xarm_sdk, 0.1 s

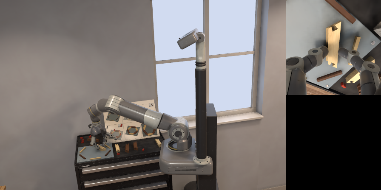R 644 -317 40, -3 -4 -100, -62 -79 5, 20, tips 0 -23 176, 30 125 157, 0 20 178, -30 124 157. Base. Camera 15 1476 1007, 15 -94 -30, -99 -13 -7
arm.set_servo_cartesian([644.1, -317.2, 40.4, 177.3, -0.1, -38.0])
arm.set_gripper_position(112)
arm.move_thumb(0.0, -22.9, 175.8)
arm.move_index(30.3, 124.7, 156.8)
arm.move_middle(0.0, 20.4, 178.2)
arm.move_ring(-30.3, 124.3, 157.3)
base.move(0.0, 0.0, 0.0)

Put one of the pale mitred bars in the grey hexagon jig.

arm.set_servo_cartesian([644.1, -317.5, 40.1, 177.3, -0.1, -38.0])
arm.set_gripper_position(28)
arm.move_thumb(0.0, -18.5, 174.3)
arm.move_index(30.3, 119.2, 161.3)
arm.move_middle(0.0, 12.5, 175.2)
arm.move_ring(-30.3, 119.3, 161.8)
